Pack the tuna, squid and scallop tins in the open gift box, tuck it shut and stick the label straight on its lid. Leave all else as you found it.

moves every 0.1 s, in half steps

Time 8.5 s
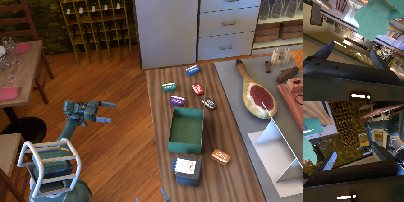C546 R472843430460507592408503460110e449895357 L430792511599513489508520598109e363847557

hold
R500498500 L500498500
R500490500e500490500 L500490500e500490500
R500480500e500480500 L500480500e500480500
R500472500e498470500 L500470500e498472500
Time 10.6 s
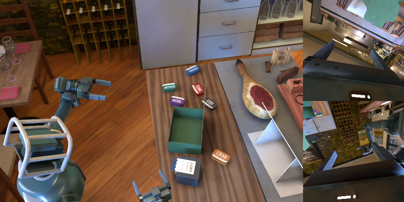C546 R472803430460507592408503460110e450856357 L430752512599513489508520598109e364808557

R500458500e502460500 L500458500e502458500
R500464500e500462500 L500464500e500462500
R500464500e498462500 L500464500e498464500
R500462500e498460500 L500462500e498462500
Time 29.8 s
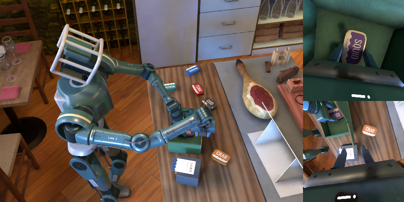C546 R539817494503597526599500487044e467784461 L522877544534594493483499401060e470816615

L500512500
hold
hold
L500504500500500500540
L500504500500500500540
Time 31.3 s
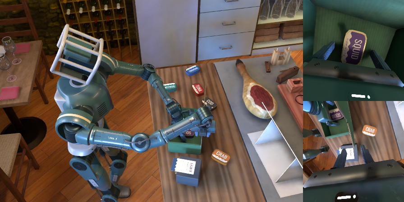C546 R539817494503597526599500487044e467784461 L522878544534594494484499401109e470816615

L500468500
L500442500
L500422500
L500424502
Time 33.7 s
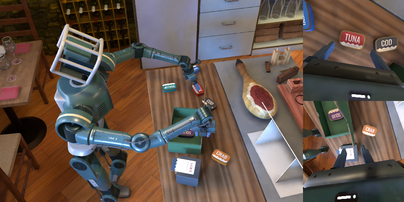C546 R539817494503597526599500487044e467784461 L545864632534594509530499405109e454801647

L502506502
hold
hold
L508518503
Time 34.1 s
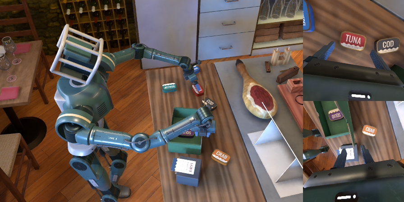C546 R539817494503597526599500487044e467784461 L545865633534594510530499405109e454801647

L514538505
L520552506
L519556508
L516546505
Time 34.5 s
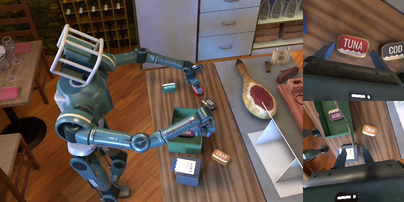C546 R539817494503597526599500487044e467784461 L549875634533594510530499405109e458805641

L510530503
L506514502
hold
L500500500
hold
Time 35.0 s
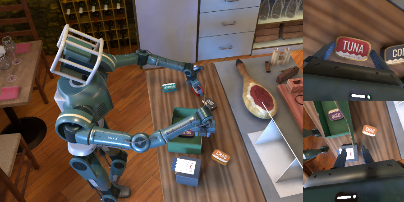C546 R539817494503597526599500487044e467784461 L550879634534594510530499405109e460807639

L500500500500500500460
L500500500500500500460
L500500500500500500460
L500500500500500500460
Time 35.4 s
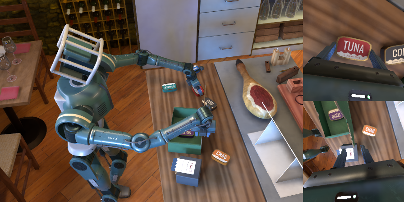C546 R539817494503597526599500487044e467784461 L550879634534594510531499405098e460807639

L500500500500500500490
L500500500500500500490
L500500500500500500490
hold
L500498500
L500482500
L500464498
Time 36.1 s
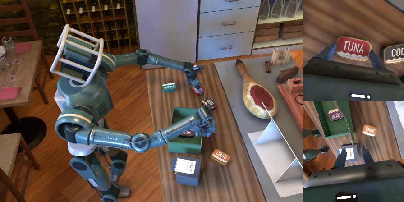C546 R539817494503597526599501487044e467784461 L550877634534594510530499405097e459807639

L499456490500504500500e499478516
L496456478500510502500
L492456451498520504500
L488456427498530506500
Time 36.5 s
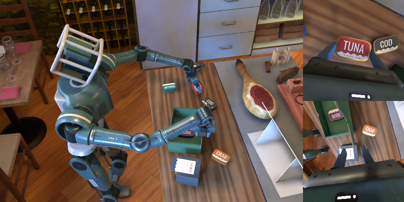C546 R539817494503597526599501487044e467784461 L549867627533594506520499402097e459803642

L485460415498534506500
L485464415498536506500
L484468419498538506500
L486470425498538504500
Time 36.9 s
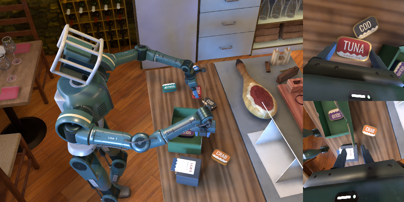C546 R539817494503597526599501487044e467784461 L545860609529596496492499400097e459801642

L485476431500536504500e508490495
L485480435500536504500e511490493
L487482439498538502500
L487486443498538500500
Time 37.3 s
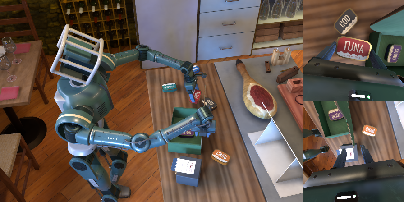C546 R539817494503597526599501487044e467785461 L541855595526596488465498407097e461800641

L488486447500536500500
L488488449500536500500
L488490451498538500500
L488490453498538500500
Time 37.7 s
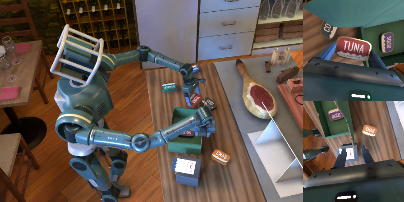C546 R539817494503597526599500487044e467785461 L538853584522596481440498420097e463800639

L488490453500536500500
L488492451500536500500
L488494449498538500500
L486494445498538500500
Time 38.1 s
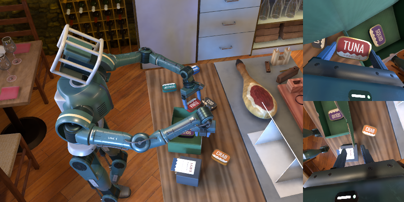C546 R539817494503597526599500487044e467785461 L535851574516596475420498440097e466800635

L485494443498536498500
L483494438498536498500e518496477
L483494434498536498500
L483496430498536498500
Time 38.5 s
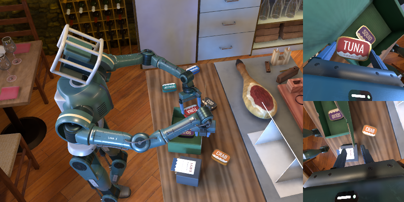C546 R539817494503597526599500487044e467784461 L531850562511595471408499461097e470800630

L480498422498538500500
L480498418498538500500
L479500410496536498500
L477502406496536498500
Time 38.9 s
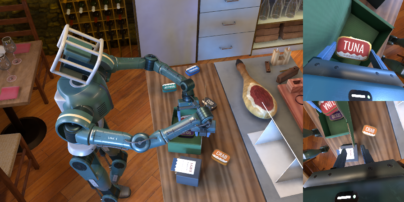C546 R539817494503597526599500487044e467785461 L526850541502594467400500492097e475802619

L476506402496536498500
L477508406496534498500e521502433
L482512428496526498500
L488512453498518498500
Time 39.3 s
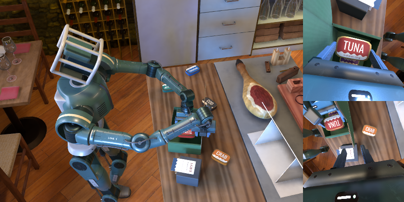C546 R539817494503597526599500487044e467784461 L521852524496594465401501515097e478803606

L496510480498508500500
L499502492
hold
L500498500500500500500
L500502502
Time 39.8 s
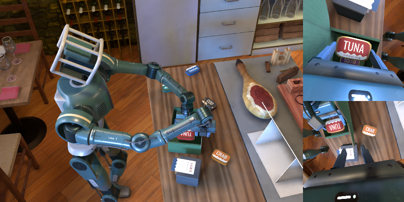C546 R539817494503597526599500487044e467784461 L520853522495593465401501517097e479804603

L500520502
L500542502
L500568502
L500586502
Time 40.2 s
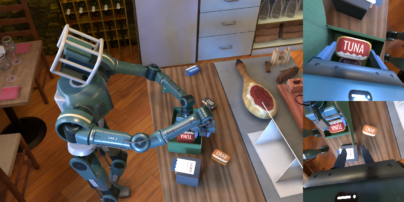C546 R539817494503597526599500487044e467784461 L520862522495593465401501517097e477808602

L498582500
L500562500
L500542500
L500528502
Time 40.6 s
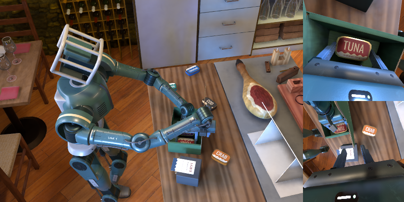C546 R539817494503597526599500487044e467784461 L520876522495593464401501517097e475814599

L500514502
hold
hold
L500504500500500500512
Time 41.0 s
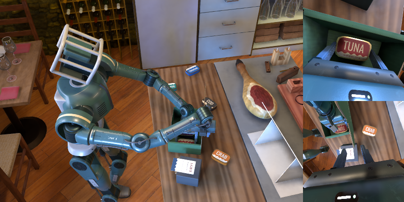C546 R539817494503597526599500487044e467784461 L520878522495593464401501517097e475815599

hold
hold
hold
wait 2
L500498500
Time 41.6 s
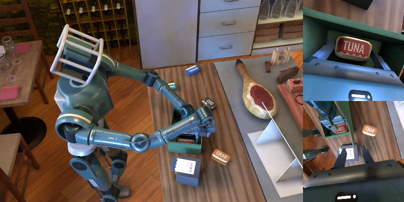C546 R539817494503597526599500487044e467784461 L520878522495593464401501517109e475815599

L500484500
L500466500e509480509
L500440500
L500424502
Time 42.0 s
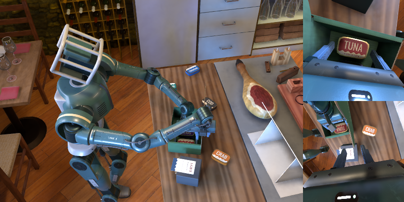C546 R539817494503597526599500487044e467784461 L520873522495593464401502517109e476811601

L498424504
L497436512
L491454539502502500500
L482470571504502498500
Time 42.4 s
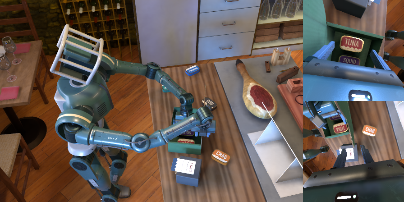C546 R539817494503597526599500487044e467784461 L519857526496594465401502517109e477806607

L477482592504502498500
L476490600506502500500e469486586
L476494602508500501500e467482582
L476498602508500501500e462486575
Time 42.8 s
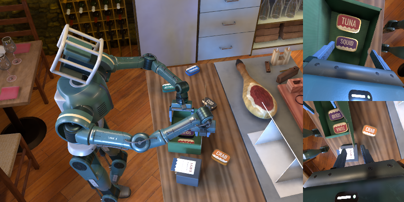C546 R539817494503597526599500487044e467785461 L515854548497595469402502518109e471803625

L476500604510500503500e458488569
L478502603510498503500e461482561
L480506605512498505500
L480506605514498505500
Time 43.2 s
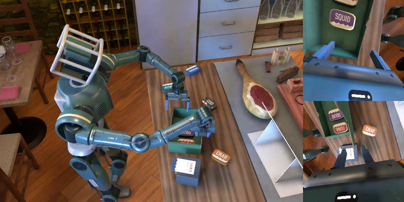C546 R539817494503597526599500487044e467785461 L511855570496597477401500517109e462800640

L480508605516496505500
L480508605518494503500
L481506607520492502500
L481506607520490500500
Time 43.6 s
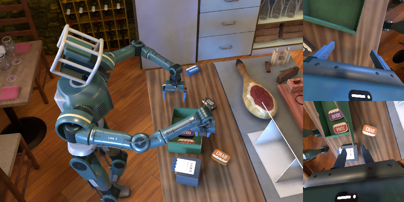C546 R539817494503597526599500487044e467785461 L507856594495599489401496512109e453796650

L481506607520488500500
L481508609522488498500
L483508609524488498500
L483508607526486496500
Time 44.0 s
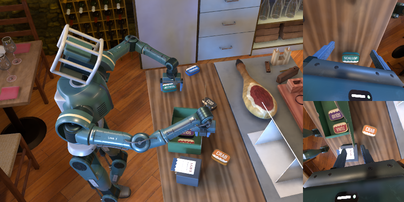C546 R539817494503597526599500487044e467785461 L504858617497600505400497503109e444792657

L484514603524486496500
L484522595520488496500
L488526571516492497500
L493526542510496499500
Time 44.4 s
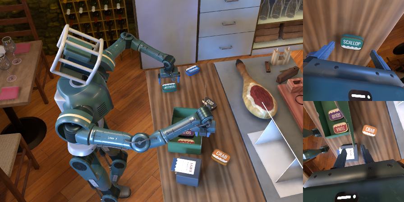C546 R539817494503597526599500487044e467785461 L502863637499598520400500494109e437790661

L499516518
hold
hold
hold
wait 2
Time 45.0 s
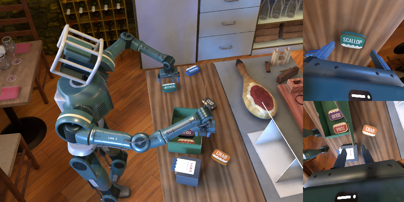C546 R539817494503597526599500487044e467785461 L502865639499598521400501493109e437790661

L500500498
hold
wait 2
L502518506500498500500
L503536514500496498500e506504496
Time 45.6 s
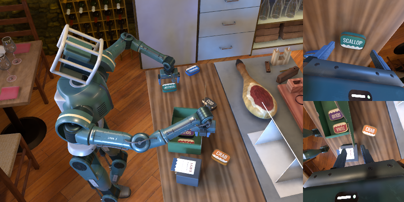C546 R539817494503597526599500487044e467785461 L502867640499598521400501492109e437791660

L501552518500496498500e508510495
L501558518e506514494
L499550514500498500500e506514494
L499532508
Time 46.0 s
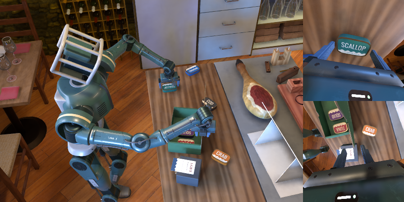C546 R539817494503597526599500487044e467785461 L502878643499598521401501490109e439793659

L500514504
hold
hold
L500500500500500500460
L500500500500500500460
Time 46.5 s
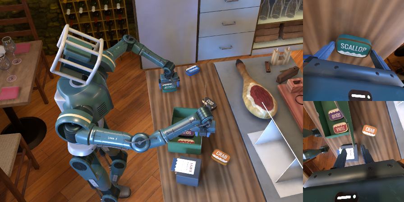C546 R539817494503597526599500487044e467784461 L502879643499598521401501490103e439794659

L500500500500500500460
L500500500500500500460
L500500500500500500490
L500500500500500500490
L500500500500500500490
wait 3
L500498500
L500484500
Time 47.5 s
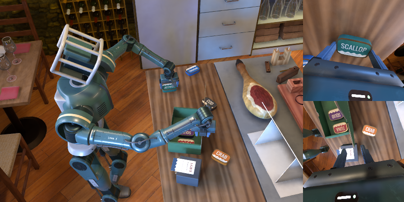C546 R539817494503597526599500487044e467784461 L502879643499598521401501490097e439794659

L500468498
L503458492
L508456481
L518460453502502500500
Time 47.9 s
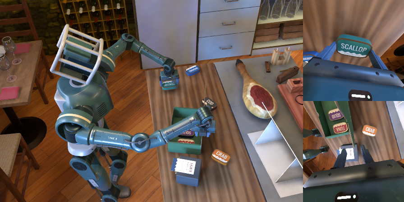C546 R539817494503597526599500487044e467784461 L502871642499598521401501490097e438792660

L530462428502502498500
L537466413502504496500
L539468409500506498500
L538468407500508498500
